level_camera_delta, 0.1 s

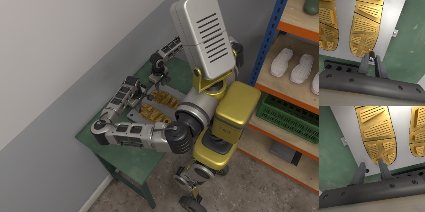R -86 1097 877, 0 100 0, -63 0 -78, 35. L -198 1071 716, -1 100 1, -57 0 -82, 17. Base. Camera 1169, -7 83 56, 100 8 0

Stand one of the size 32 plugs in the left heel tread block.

R448500530500496500500 L556501470499500499495 B500500500
